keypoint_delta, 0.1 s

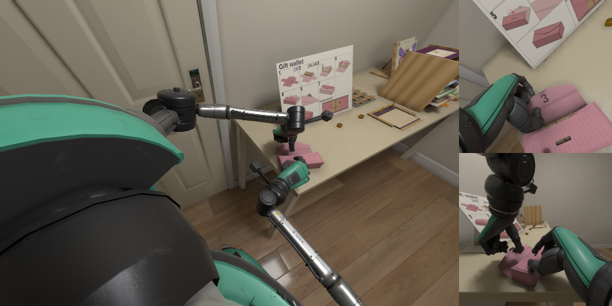R 198 462 351, 23 53 81, 86 -50 9, 5, tips 15 32 125, 16 62 126, 6 44 75, -9 40 66, -22 39 60. L 215 485 447, 19 98 -11, 7 -12 -99, 16, tips 17 -26 106, 17 -70 109, 6 -43 74, -10 -40 66, -22 -39 60. Base. Head 45 45. Camera 515, -5 75 66, 100 7 0

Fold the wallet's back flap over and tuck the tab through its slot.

R501504501493506498509496500t495491500i500500500m500500500r500500500l500500500 L502489490500499505500499496t500499500i501505498m500500500l500500499 B500500500 E499500
